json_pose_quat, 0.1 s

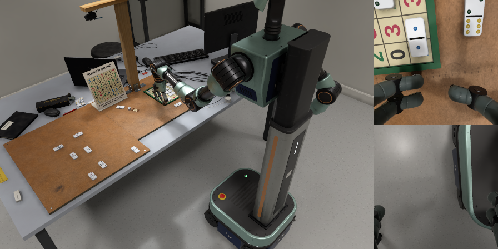R 2 -310 447, 0 0 -100, 9 100 0, 126, tips 0 -75 146, 12 74 147, -12 74 147. L 593 181 787, 0 0 -100, -99 17 0, 27, tips 0 23 130, 12 -21 131, -12 -22 131. Base. Camera -555 1026 1793, 57 -51 -64, -69 -73 -3
{"right": {"position": [0.002, -0.310, 0.447], "rotation": [0.000, 0.044, 0.999, 0.002], "gripper": 0.126, "thumb": [0.000, -0.075, 0.146], "index": [0.012, 0.074, 0.147], "middle": [-0.012, 0.074, 0.147]}, "left": {"position": [0.593, 0.181, 0.787], "rotation": [0.002, -0.645, 0.764, -0.001], "gripper": 0.027, "thumb": [0.000, 0.023, 0.130], "index": [0.012, -0.021, 0.131], "middle": [-0.012, -0.022, 0.131]}, "base": [0.000, 0.000, 0.000]}

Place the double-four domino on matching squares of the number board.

{"right": {"position": [0.003, -0.310, 0.447], "rotation": [0.000, 0.044, 0.999, 0.001]}, "left": {"position": [0.577, 0.232, 0.788], "rotation": [0.002, -0.589, 0.808, 0.000], "thumb": [0.000, 0.022, 0.130], "index": [0.012, -0.021, 0.130], "middle": [-0.012, -0.021, 0.131]}}
